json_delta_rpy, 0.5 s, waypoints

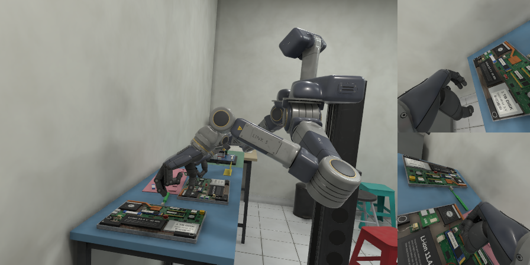R 457 -13 55, 3 18 -98, 76 63 14, 0, tips 21 44 80, 17 49 125, 6 43 74, -10 40 66, -22 39 59. L 433 427 153, 0 0 -100, -98 -20 0, 52, tips 15 -13 124, 24 -80 125, 7 -80 125, -10 -40 66, -22 -39 60. Base. Camera 259 1136 404, 17 -98 -11, -98 -18 7

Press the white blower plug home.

{"right": {"position": {"x": -0.4, "y": 2.0, "z": -6.0}, "rotation": {"roll": 0.0, "pitch": 0.1, "yaw": -0.3}, "thumb": {"thumb_x": 0.5, "thumb_y": -0.1, "thumb_z": 0.4}, "index": {"index_x": 0.0, "index_y": -0.7, "index_z": -0.1}, "middle": {"middle_x": 0.0, "middle_y": 0.0, "middle_z": -0.1}, "ring": {"ring_x": 0.0, "ring_y": 0.0, "ring_z": 0.7}, "little": {"little_x": 0.2, "little_y": 0.2, "little_z": 0.1}}, "left": {"position": {"x": 0.8, "y": 0.4, "z": -0.7}, "rotation": {"roll": -0.1, "pitch": 0.0, "yaw": 0.0}, "grip": 0.53, "thumb": {"thumb_x": 0.0, "thumb_y": 0.6, "thumb_z": 0.0}, "ring": {"ring_x": -0.1, "ring_y": 0.1, "ring_z": 0.0}, "little": {"little_x": 0.2, "little_y": -0.5, "little_z": 0.1}}, "base": {"forward": -0.1, "left": 0.3, "turn_left": 0.0}}
